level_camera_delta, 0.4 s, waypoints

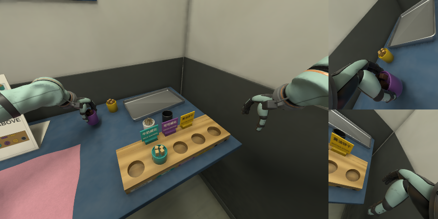R 286 271 294, 0 100 0, 5 0 100, 70, tips 12 -2 104, 18 80 105, 4 81 106. L -347 346 419, 0 100 0, -5 0 -100, 45, tips 13 -7 105, 17 -64 105, 3 -64 105. Base. Camera 412, -1 61 80, 100 2 0

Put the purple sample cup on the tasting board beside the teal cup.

R501500500500500500499t500500500i500500500m500501500 L635433449500500500485t502471494i499518495m501511497 B500500500
